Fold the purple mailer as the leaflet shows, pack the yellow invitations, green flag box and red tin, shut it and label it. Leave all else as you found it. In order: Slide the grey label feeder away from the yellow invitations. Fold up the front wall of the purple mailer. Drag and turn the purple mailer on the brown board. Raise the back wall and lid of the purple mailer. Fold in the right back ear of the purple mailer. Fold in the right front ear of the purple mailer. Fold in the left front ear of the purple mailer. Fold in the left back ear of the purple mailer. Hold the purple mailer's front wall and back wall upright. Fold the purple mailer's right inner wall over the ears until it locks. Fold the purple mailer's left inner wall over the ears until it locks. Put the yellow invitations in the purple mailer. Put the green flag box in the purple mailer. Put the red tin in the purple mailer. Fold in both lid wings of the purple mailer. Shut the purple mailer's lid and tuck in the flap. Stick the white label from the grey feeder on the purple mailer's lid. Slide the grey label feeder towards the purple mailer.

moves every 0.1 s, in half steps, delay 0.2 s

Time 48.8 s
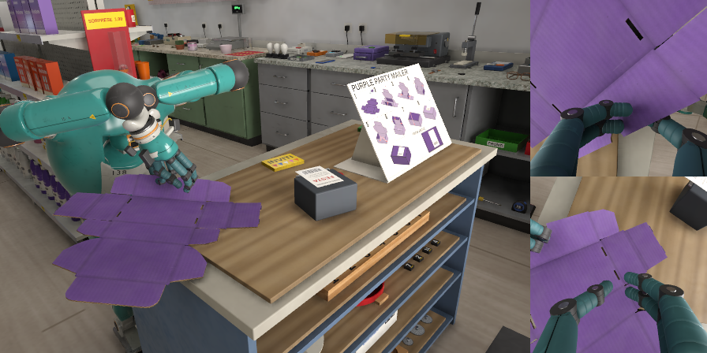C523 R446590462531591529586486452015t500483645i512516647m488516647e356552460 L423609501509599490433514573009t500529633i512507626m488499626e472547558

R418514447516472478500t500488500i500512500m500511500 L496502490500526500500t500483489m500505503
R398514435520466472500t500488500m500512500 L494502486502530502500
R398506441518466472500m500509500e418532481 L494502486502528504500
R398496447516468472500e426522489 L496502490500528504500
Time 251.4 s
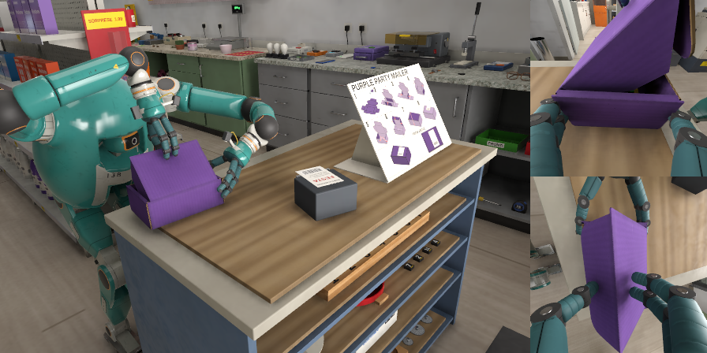C523 R431582493525596485558473423041t500464645i512525645m488520646e359544458 L453609504429547448441500580126t500574645i512424645m488425646e483588608

Ri500497500
Rt500504500
R500508498498500498500 Lt500467506m500532507
R500526500492500494500
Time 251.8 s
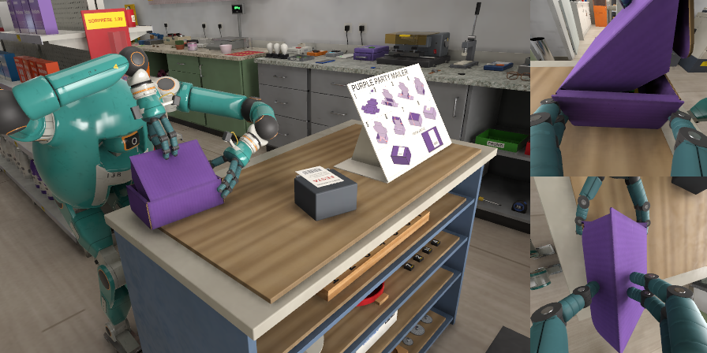C523 R431582493525596485558473423038t500465645i512522646m488519646e359544458 L453609504429547448441500580126t500574645i512424645m488425646e483588608

R498544502486500490500
R494550508482500486500
R488546516482500486500m500498500
R484532520m500497500
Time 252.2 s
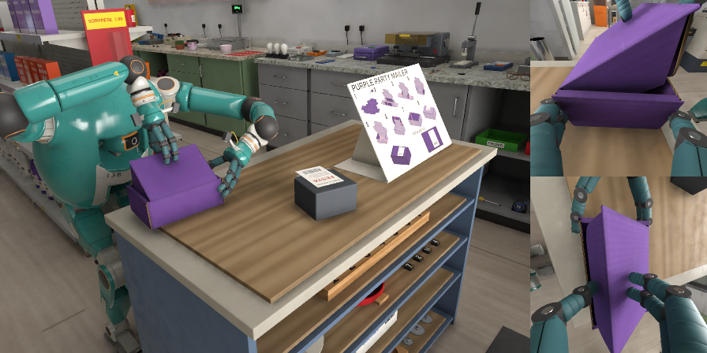C523 R430588493530593478556464426039t500463645i512522646m488518646e358545457 L453609504429547448441500580126t500574645i512424645m488425646e483588608

R484518520502500500500
R484508522510500508500e500498500
R484506522516500512500t500500499i500501500m500495499e500496502
R486510520522500516500t500503501i500506501m500510500
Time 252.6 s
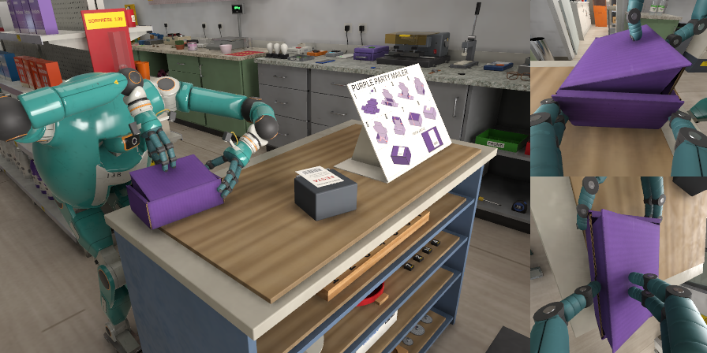C523 R427593497533591473555459427036t500468645i512522646m488520647e359547457 L453609504429547448441500580126t500574645i512424645m488425646e483588608

R488516514524500518500t500503501m500512500
R494514508m500512500
Rm500508499
Rm500505500
